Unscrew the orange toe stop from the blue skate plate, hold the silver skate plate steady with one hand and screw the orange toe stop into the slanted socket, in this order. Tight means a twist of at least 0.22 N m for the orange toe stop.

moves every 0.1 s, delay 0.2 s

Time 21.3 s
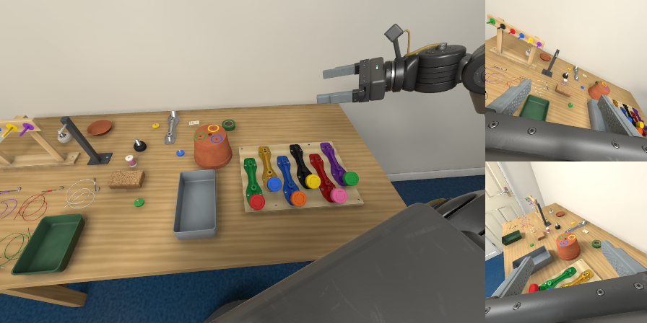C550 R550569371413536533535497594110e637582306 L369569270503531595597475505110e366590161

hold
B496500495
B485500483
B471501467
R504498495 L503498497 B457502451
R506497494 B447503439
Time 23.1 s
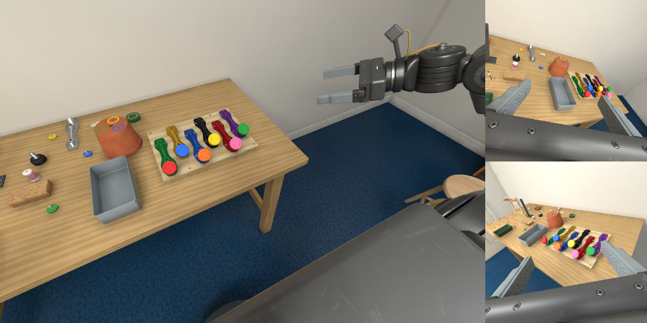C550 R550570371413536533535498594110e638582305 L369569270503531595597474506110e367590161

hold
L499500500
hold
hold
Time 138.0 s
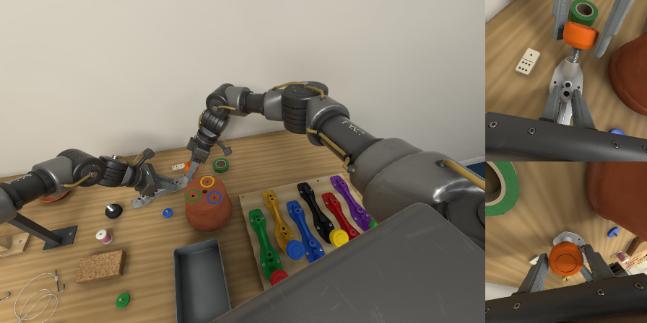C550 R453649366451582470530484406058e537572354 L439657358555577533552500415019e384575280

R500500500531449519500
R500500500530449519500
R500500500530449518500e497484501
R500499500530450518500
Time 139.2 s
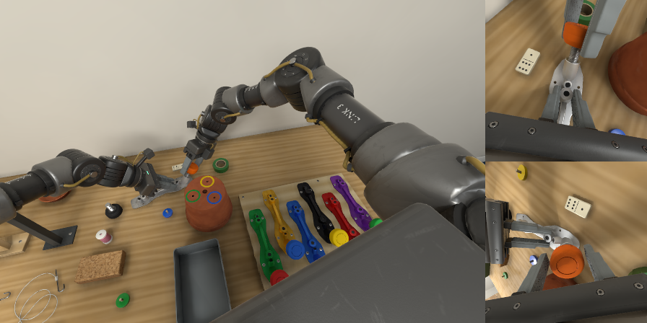C550 R453649366451582470525546585058e534557356 L439657358555577533552500415019e384575280

R500500499530450519500e500500501
R500499499531449519500e501498500
R500499500531449518500e499499500
R500500500531449518500
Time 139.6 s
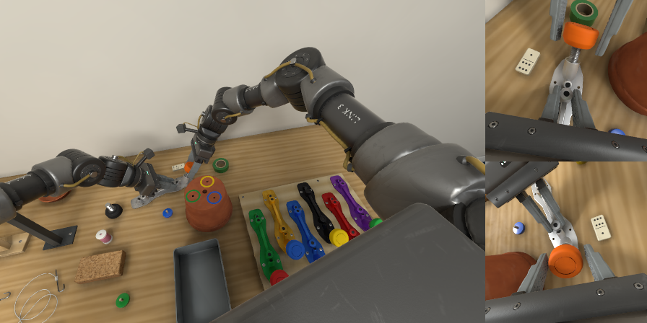C550 R453649366451582470463511592058e534558356 L439657358555577533552500415019e384575280

R500501500524459515500
R500500500513477509500
R500499500504493503500
hold
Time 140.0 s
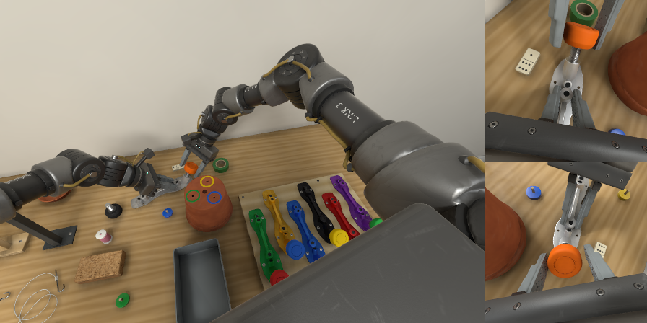C550 R453649366451582470419469549058e533556355 L439657358555577533552500415019e384575280

R501500500500500499485
hold
R500500500500500500500
hold
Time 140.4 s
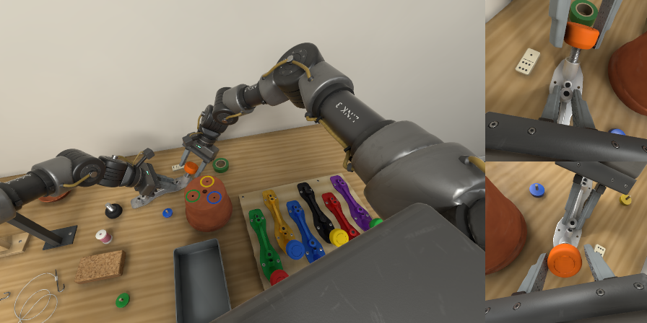C550 R453649366451582470418469549056e533555355 L439657358555577533552500415019e384575280

hold
hold
R499499500494511497500
R499499500483529490500
R499499500474544484500
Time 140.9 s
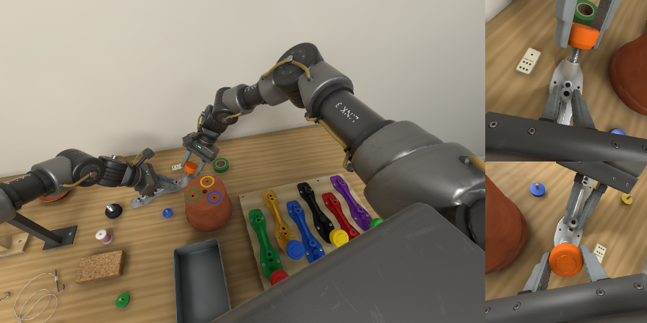C550 R453649366451582470419471552047e533556355 L439657358555577534552500415019e384575280

R499499500470551482500
R499500500470552482500
R499500500470552482500
R499500500469552481500
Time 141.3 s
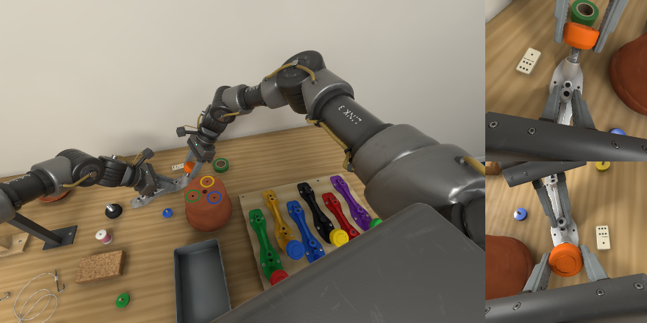C550 R453649366451582470464513592047e536560356 L439657358555577534552500415019e384575279

R499500500469552481500
R499500500469552481500
R500500500470552481500
R500500499470552481500
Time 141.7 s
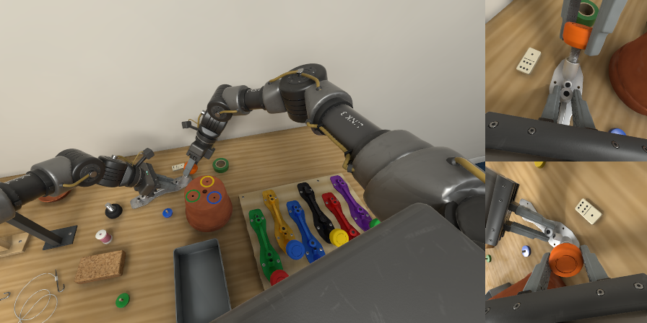C550 R453649366451582470535550579047e537567355 L439657358555577534552500415019e384575280

R500500500470551481500
R499500500470551481500
R499500500469552481500 L501500500
R499500499469552481500
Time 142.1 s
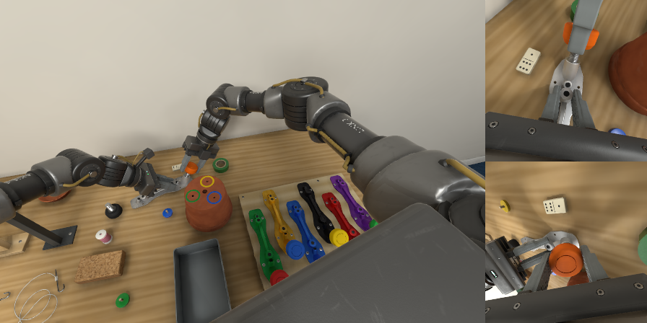C550 R453649366451582470579556523047e537571355 L439657358555577533552500415019e384575280

R499500499469552481500
R499500499469551481500
R499499499470550481500e496507496
R499500499469551481500
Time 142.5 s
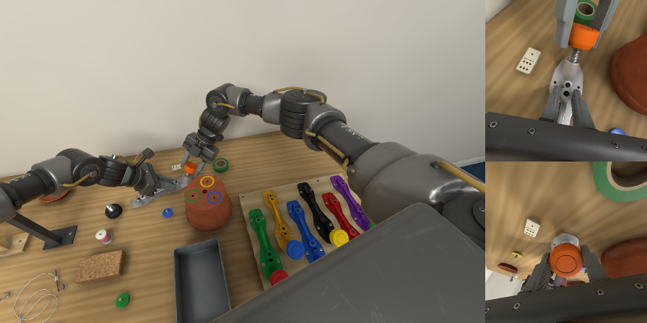C550 R453649366451582470576523439047e536578353 L439657358554577533552500415019e384575280

R499500499469551482500
R499500499469552481500
R499500499469551482500e497505498
R499500499469552482500e500501500
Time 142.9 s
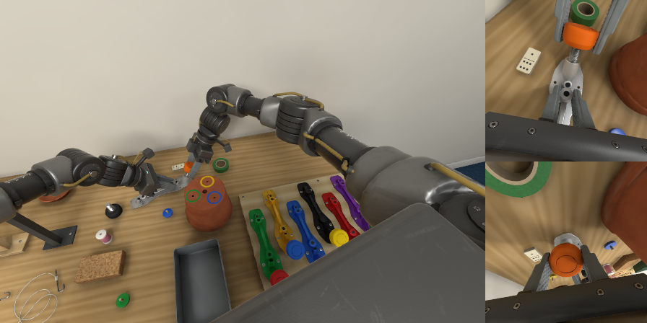C550 R453649366451582471528483406047e535580352 L439657358554577533552500415019e384575280

R499500499469552482500e500500501
R499500499469552481500e499499500
R499500500469552482500
R499500500469552482500e500501500
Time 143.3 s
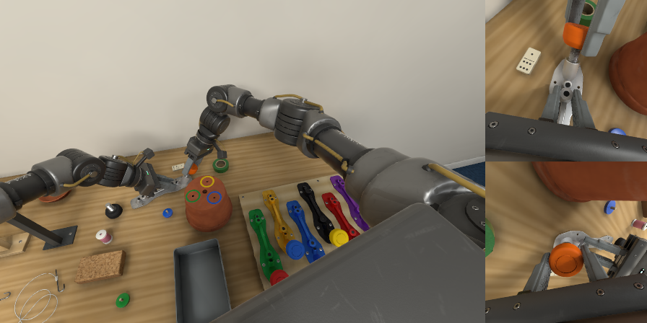C550 R453650366452582470449446433047e534581351 L439657358554577533552500415019e384575280

R499500500469551482500
R499500500475541486500
R499500499486523493500
hold
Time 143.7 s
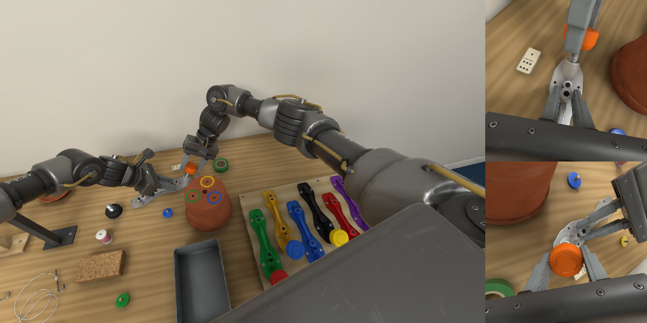C550 R453650366452582470414450501047e534582351 L439657358554577534552500415019e384575280

hold
R499500500500500501500
hold
R499500500500500501511
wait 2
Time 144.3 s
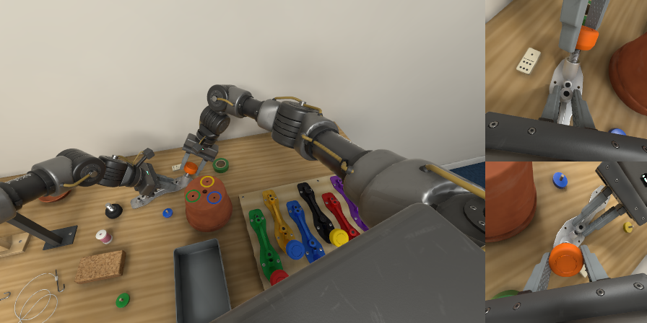C550 R453650366452582470413452509047e534583350 L439657358554577533552500415019e384575280

hold
R500500500502497501500
R500499500512481507500
R500499500522463514500
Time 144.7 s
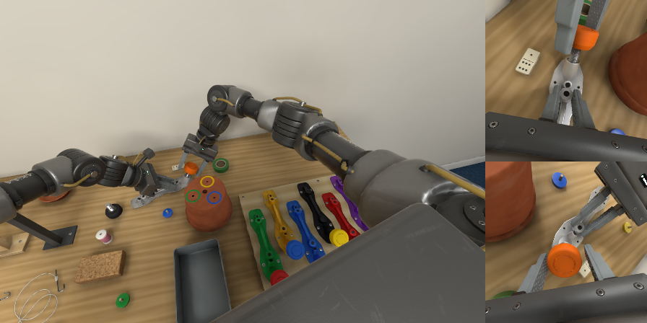C550 R453650366451582470413451508058e534583350 L439657358555577533552500415019e384575280

R501499500529452518500
R501500500530449519500
R501500500530450518500e505486505
R500500500531450518500
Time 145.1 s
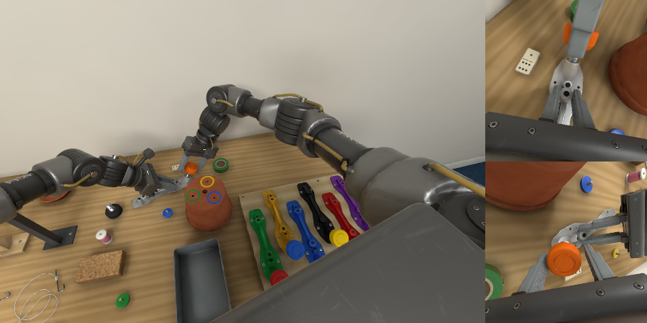C550 R453650366451582470438443446058e535580352 L439657358555577533552500415019e384575280

R500500499531449518500
R500500499530449518500
R500499501530449519500
R501500500530449519500
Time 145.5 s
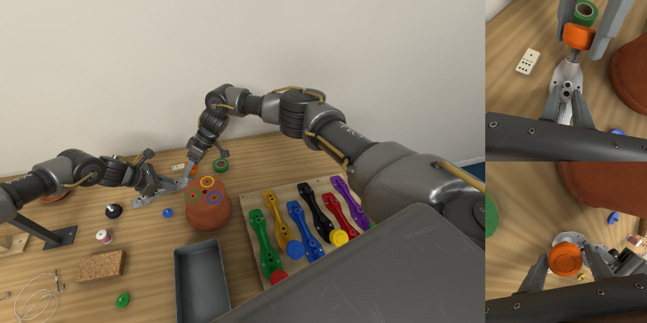C550 R453650366451582470504468405058e536575353 L439657358555577533552500415019e384575280

R501499500531449519500
R500500500531450518500
R500499500531450519500e501482504
R500500500530449519500
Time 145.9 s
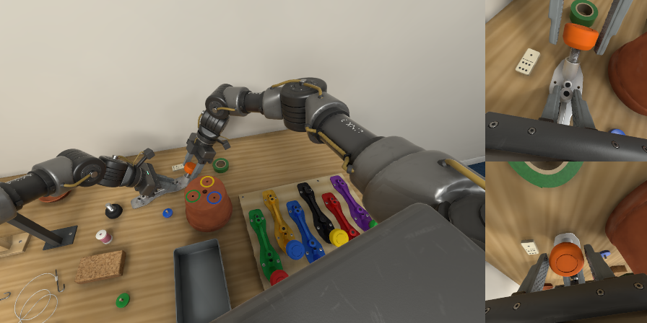C550 R453650366451582470567514427058e537570355 L439657358555577533552500415019e384575280

R500499500530449519500
R500500500530450518500
R500500500531450519500
R500500500531449519500
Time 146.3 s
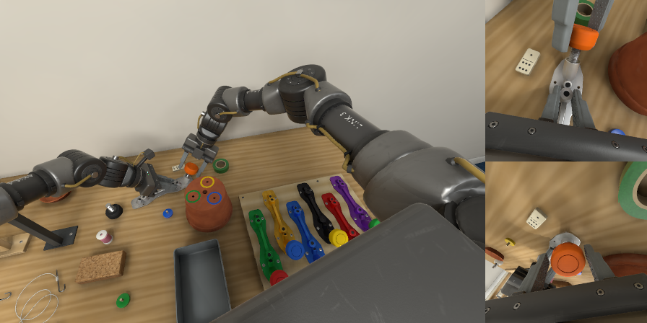C550 R453650366451582470586550496058e536564355 L439658358555577533552500415019e384576280

R500500500531449519500
R500499500531449518500
R500499500530450518500e497493500
R500500499530450518500e500499500
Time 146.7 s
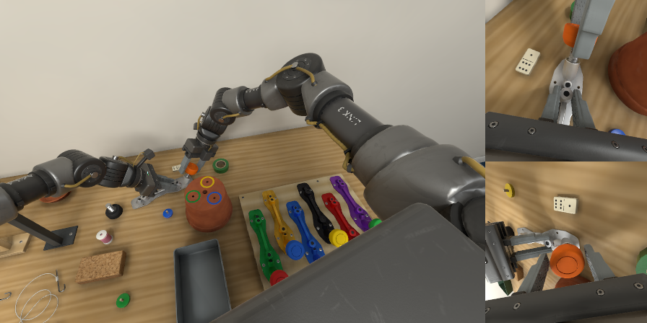C550 R453650366451582470556556562058e535560356 L439658358555577533552500415019e384576280

R500500500530450519500
R500499500530449519500e500499500
R500499500530449519500e500502501
R500501500530449518500e500503499
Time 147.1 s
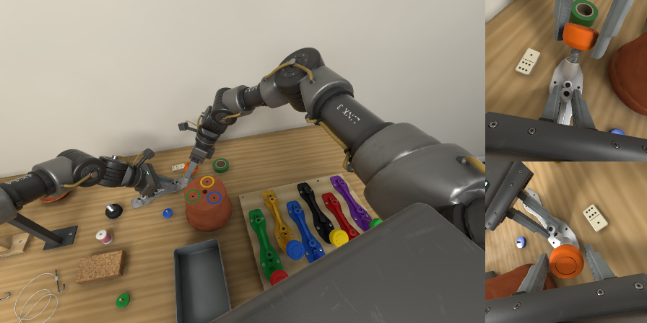C550 R453649366451582470479522595058e534557355 L439657358555577533552500415019e384575280

R501500500530450518500e500500500
R500500500529452517500
R500499500519468512500
R500500500508486505500
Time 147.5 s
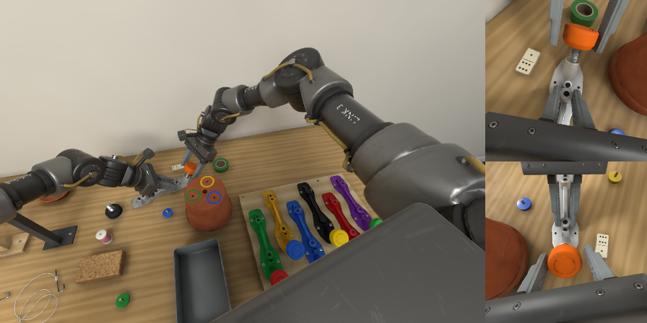C550 R453649366451582470428482567058e534558355 L439657358555577533552500415019e384575280

hold
R500500500500500500485
hold
hold
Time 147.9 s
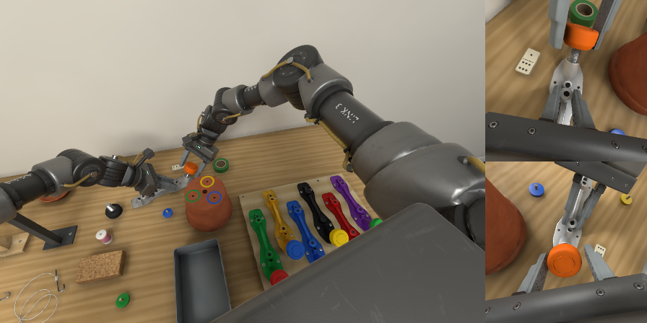C550 R453649366451582470418469549054e533556355 L439657358555577533552500415019e384575280

hold
R499499500498503499500
R499499500489519494500
R499499499478537487500
R499499499472548483500
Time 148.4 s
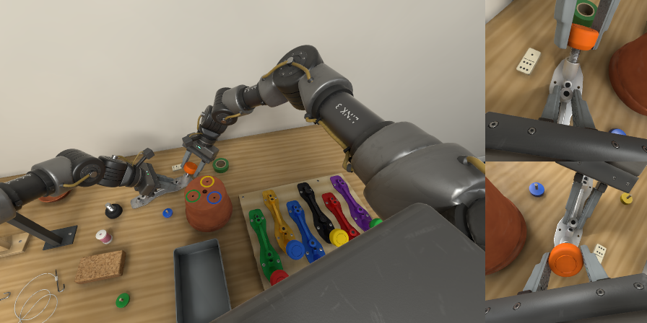C550 R453650366451582470419471552047e534557355 L439657358555577534552500415019e384575280

R499499500470551482500
R499499500469552481500
R499499500469552481500
R499500500469553481500
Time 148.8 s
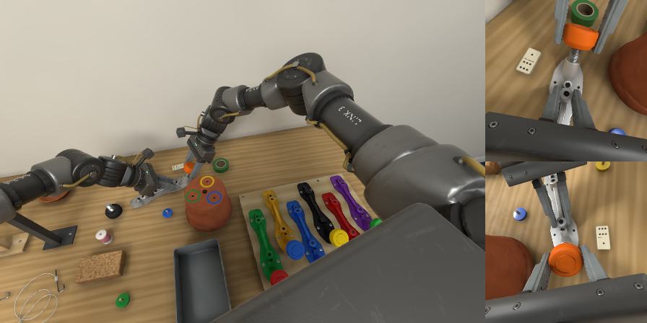C550 R453650366451582470456507590047e535561356 L439657358555577534552500415019e384575279

R499500500469552481500
R500500500469552481500
R500499499470552481500
R500499499469552481500
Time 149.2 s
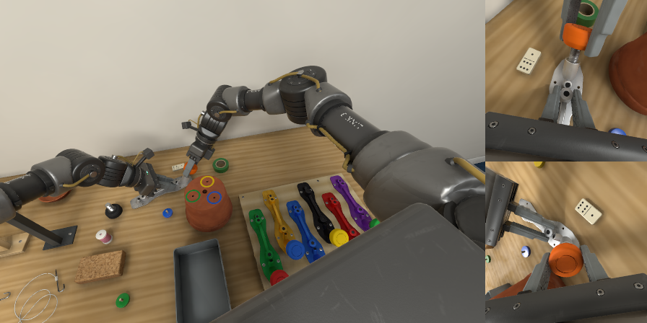C550 R453650366451582470535550579047e537568355 L439657358555577534553500415019e384575280

R499500500469552481500
R499500500469551481500
R499500500469552481500
R499499499469552481500
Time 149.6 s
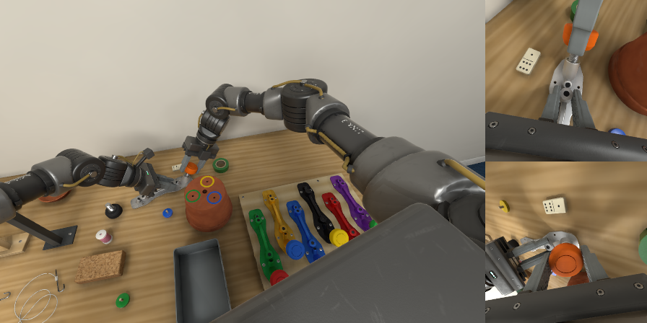C550 R453650366451582470583554514047e537574354 L439657358555577533552500415019e384575280

R499500499469552481500
R499499499469552481500
R499500499469551482500
R499500499469551481500
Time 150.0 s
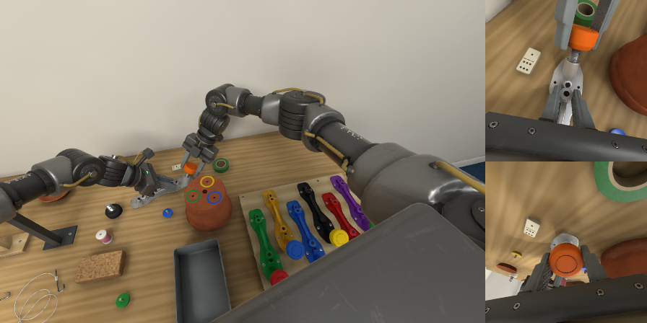C550 R453650366451582470576523439047e536579352 L439657358555577533552500415019e384575280

R499500499469552481500e497505497
R499500499469552481500e499500500
R499500499469552482500
R499499499469552482500e499501501
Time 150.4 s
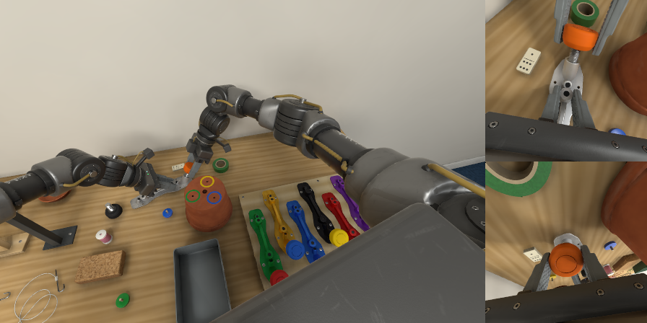C550 R453650366451582470528483406047e534582351 L439657358555577533552500415019e384575280

R499499500469551482500e500498500
R499499500469551482500e500497501
R499500499469552482500
R499500499469552482500e501502500
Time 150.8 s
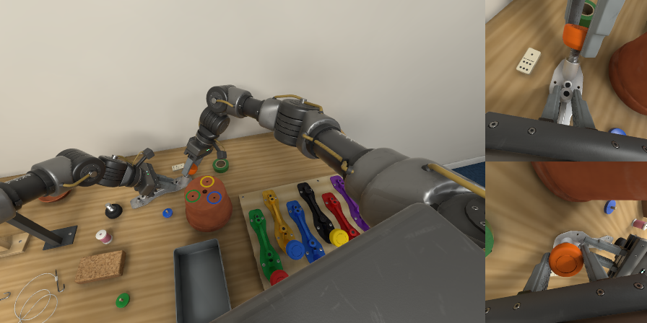C550 R453650366452582470457448426047e534582351 L439657358555577533552500415019e384575280

R499499500471548483500
R499499500480533489500
R499499499491515495500
hold
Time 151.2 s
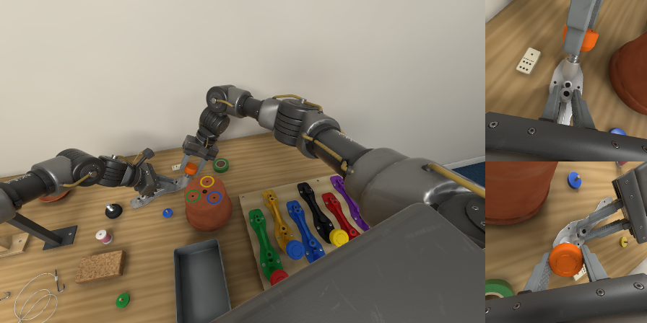C550 R453650366452582470414450502047e534582351 L439657358555577533552500415019e384575280

hold
R499500500500500501511
hold
hold
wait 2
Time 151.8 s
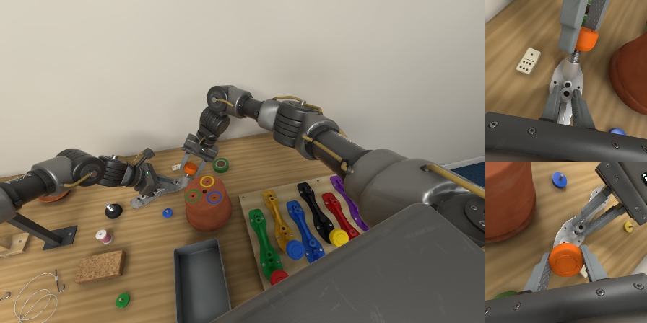C550 R453650366451582470413452510047e534583351 L439657358554577533552500415019e384575280

hold
hold
hold
R501499500502496501500
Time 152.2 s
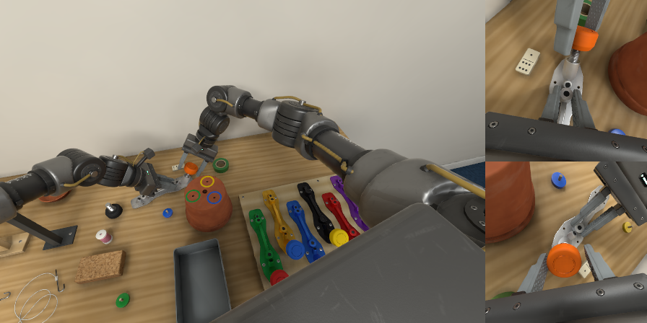C550 R452650366451582470413451510058e534583351 L439657358555577533552500415019e384575280

R501499500512481507500
R500499500522463514500
R500500499529452518500
R500500500531449518500
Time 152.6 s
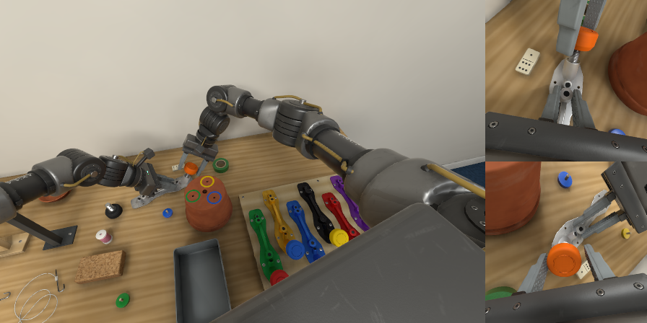C550 R453650366451582470416447491058e534582351 L439657358555577533552500415019e384575280

R501500500531449518500
R500499500531449519500e504486506
R500500500530450519500
R500500500531449519500
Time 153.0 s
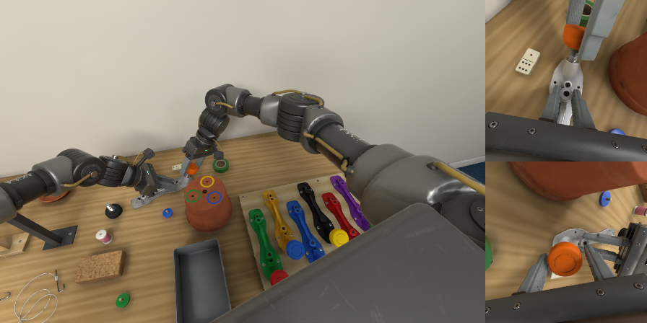C550 R453650366451582470468451419058e536577353 L439657358555577533552500415019e384575280

R501500501531449518500
R500499500530450518500
R500499500530449518500
R500500500530449519500e500483503
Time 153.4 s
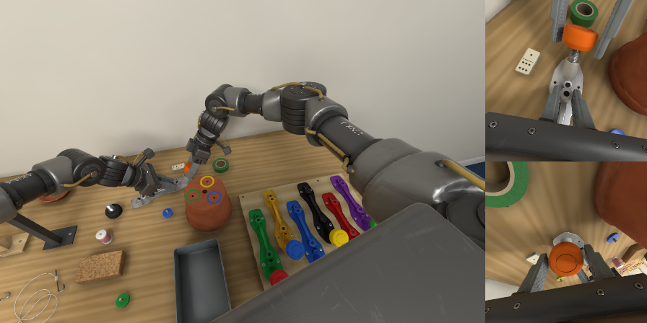C550 R453650366451582470539490408058e537572354 L439657358555577533552500415019e384575280

R500500500531449519500
R500500500531450519500
R500500500531450519500
R500500500531449519500
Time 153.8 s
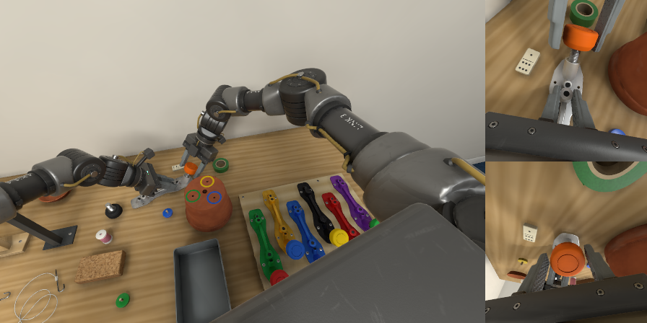C550 R453650366451582470581530449058e536567355 L439657358555577533552500415019e384575280

R500499500531449518500
R500499500530450518500
R500499500530449518500
R500500500530449519500
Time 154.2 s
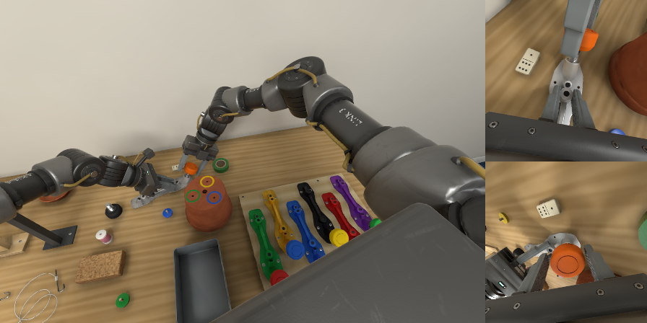C550 R452650366451582470578556526058e536562356 L439657358555577533552500415019e384575280

R500500499531449519500e499495500
R501500500531450519500e502500501
R500500500531449519500e502502500
R500500501530449519500e499501500
